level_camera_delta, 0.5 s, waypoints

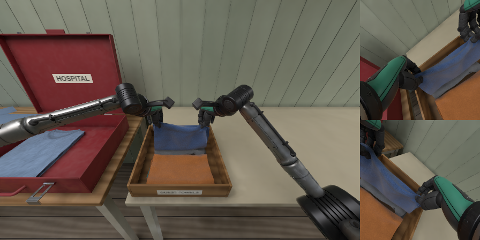R 99 307 418, -9 99 11, -20 -13 97, 0, tips 19 45 122, 21 61 126, 4 56 124, -13 52 122, -28 54 109. L -88 306 417, 9 99 11, -13 13 -98, 0, tips 13 -45 121, 17 -60 126, 4 -58 125, -12 -52 121, -28 -54 109. Base. Head 0 25. Camera 492, 0 55 83, 100 0 0

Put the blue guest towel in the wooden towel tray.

R500521485496503499500t502529483i499476490m501491496r500500500l500500500 L500520487496500500500t507473485i503523490m501510495r500499500l500500500 B500500500
